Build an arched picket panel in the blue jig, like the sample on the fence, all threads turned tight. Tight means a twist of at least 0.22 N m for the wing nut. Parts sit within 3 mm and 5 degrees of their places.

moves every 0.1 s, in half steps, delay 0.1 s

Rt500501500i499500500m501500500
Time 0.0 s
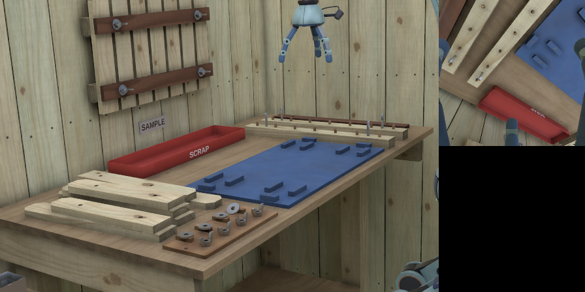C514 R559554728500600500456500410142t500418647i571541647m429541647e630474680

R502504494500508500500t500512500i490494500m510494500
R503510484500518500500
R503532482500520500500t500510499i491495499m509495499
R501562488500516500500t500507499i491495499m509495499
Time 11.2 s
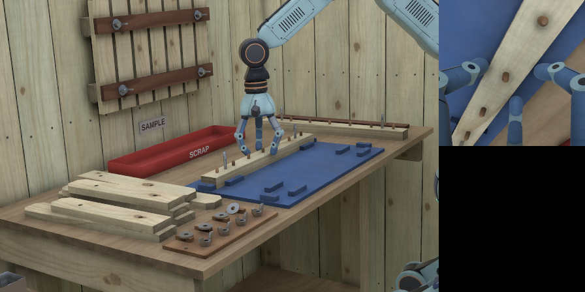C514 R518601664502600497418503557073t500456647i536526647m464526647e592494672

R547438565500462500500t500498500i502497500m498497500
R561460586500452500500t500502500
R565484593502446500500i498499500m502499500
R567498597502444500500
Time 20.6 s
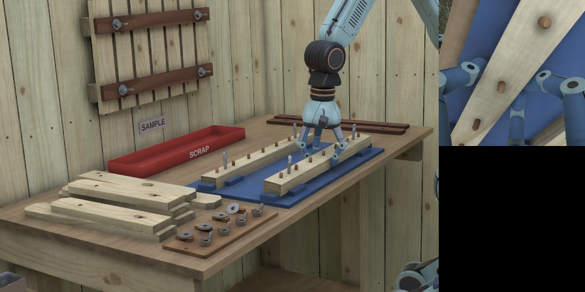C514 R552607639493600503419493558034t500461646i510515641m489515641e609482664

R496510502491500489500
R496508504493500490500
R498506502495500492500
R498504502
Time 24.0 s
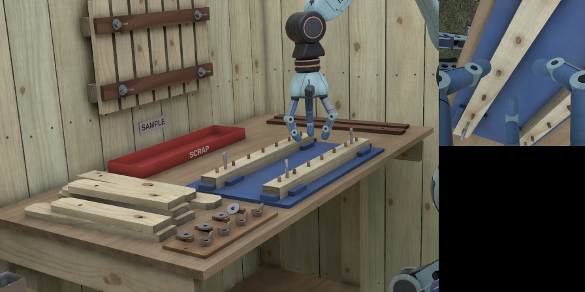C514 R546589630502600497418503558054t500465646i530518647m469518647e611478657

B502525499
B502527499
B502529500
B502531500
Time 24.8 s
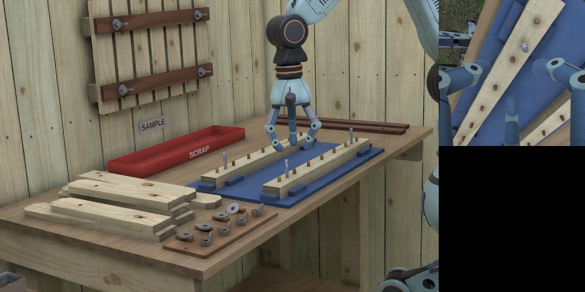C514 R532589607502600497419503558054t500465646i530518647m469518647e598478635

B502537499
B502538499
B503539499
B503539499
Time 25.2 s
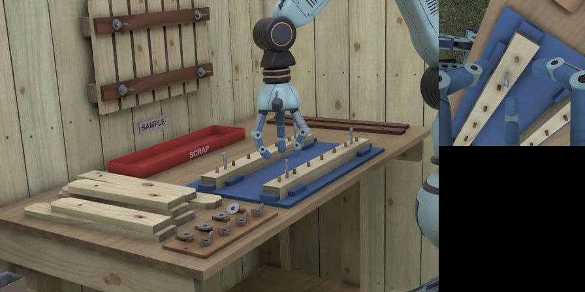C514 R524589592502600497419503558054t500465646i530518647m469518647e589478620

B503539499
B502539499
B502539500
B502539500
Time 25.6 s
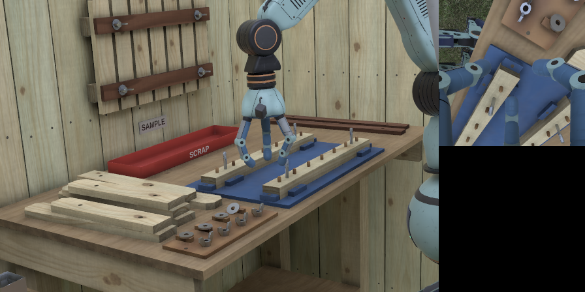C514 R515589577502600497419503558054t500465646i530518647m469518647e580478605

B503539499
B503538499
B502537499
B502537499
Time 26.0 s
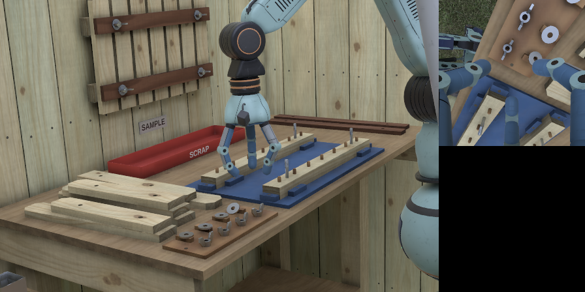C514 R506589563502600497419503559054t500465646i530518647m469518647e572478590

B502536499
B502534500
B502533500
B503532499
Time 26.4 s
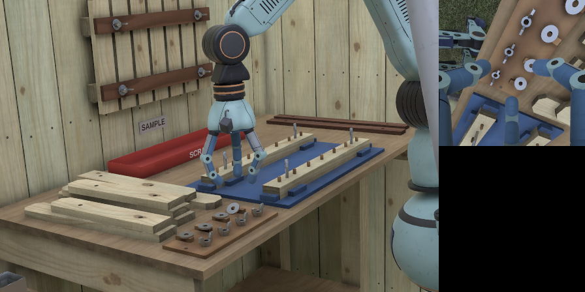C514 R499589550502600497419503559054t500465646i530518647m469518647e564478577

B502530499
B502528500
B502526500
B502525499
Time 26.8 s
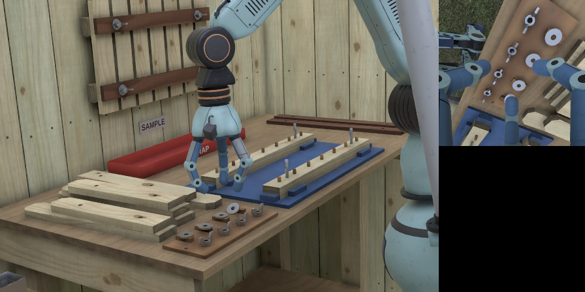C514 R492589539502600497419503559054t500465646i530518647m469518647e557478566

B501522499
B501519500
B501518500
R500500500 B501516500
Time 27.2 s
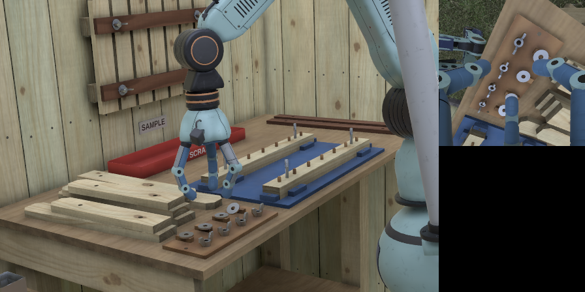C514 R487589532502600497419503559054t500465646i530518647m469518647e553478559

B501513500
B501510500
B500507499
B500505499
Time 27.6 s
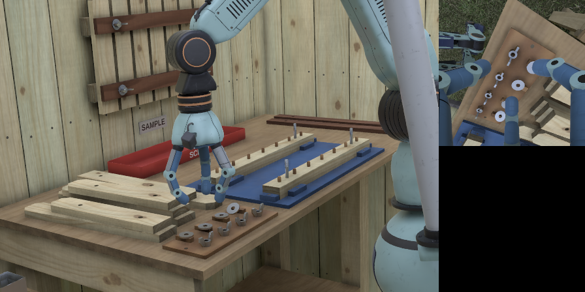C514 R485589527502600497419503559054t500465646i530518647m469518647e550478554

hold
hold
hold
hold
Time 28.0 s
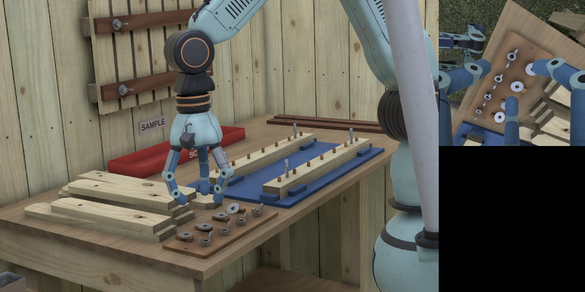C514 R485589527502600497419503559054t500465646i530518647m469518647e550478554

hold
R487500519500512500500t500493500i506504500m494504500
R473500540500528500500t500481500i516509500m484509500
R460500559500540500500t500483500m485509500
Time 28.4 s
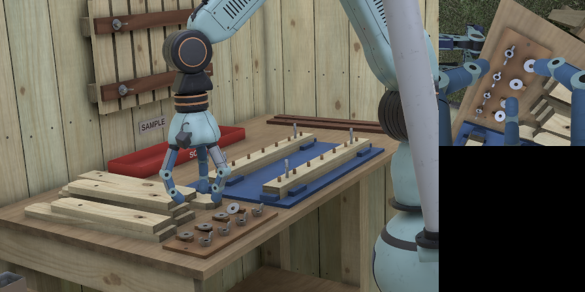C514 R482589531501600497426503567068t500457647i536521647m464521647e549478555

R449500574502550500500i511506500
R440502587502558500500
R435502593502564500500
R433500597502568500500
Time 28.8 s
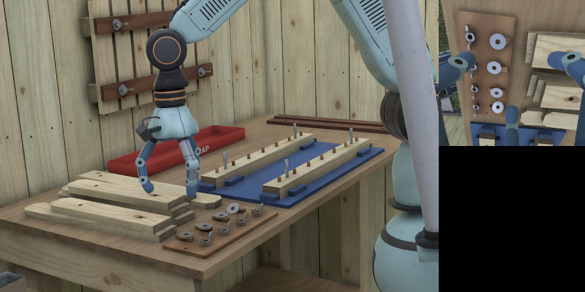C514 R469589549501600497460503592091t500446647i546527647m454527647e542482559

R431500599504568500500
R433502599504568500500
R433502597502566502500
R433500595502566502500
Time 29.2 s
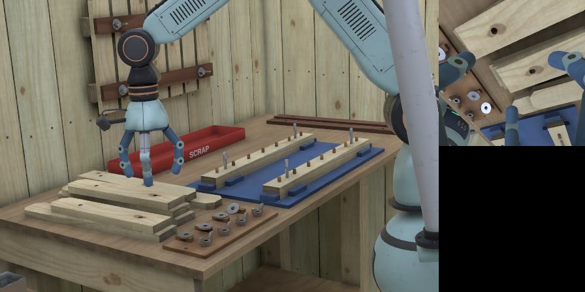C514 R454589571500600497511503599091t500446647i547527647m454527647e532490565

R435504593502564500500
R448518576502552500500
R458532561502542500500
R475538536502526500500
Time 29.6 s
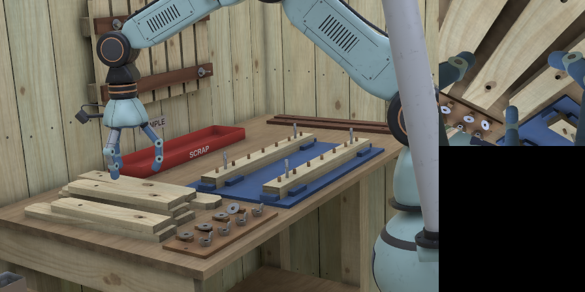C514 R442592588500600498550502586091t500446647i547527647m454527647e521501572

R489538515502510502500
R498522504502502502500
R500506500
hold
